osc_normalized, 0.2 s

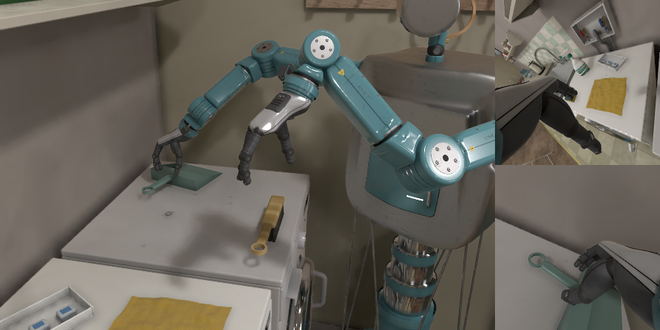R 420 -636 73, 19 8 -98, 37 -93 -1, 55, tips 15 13 124, 21 82 126, 4 83 125. L 560 -24 324, 0 0 -100, -100 0 0, 96, tips 15 12 123, 21 -106 124, 4 -106 125. Camera 1088 539 665, -59 -70 -40, -76 65 0

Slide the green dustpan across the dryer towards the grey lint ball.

[0.012, -0.018, -0.014, 0.001, -0.002, -0.029, 0.02, 0.000, -0.020, 0.000, 0.000, 0.003, 0.000, 0.000, -0.022, 0.000, 0.000, 0.000, 0.000, 0.000, 0.000, 0.000, -1.00, 0.000, 0.000, 0.000, 0.000, 0.000, 0.000, 0.000, 0.000, 0.000]
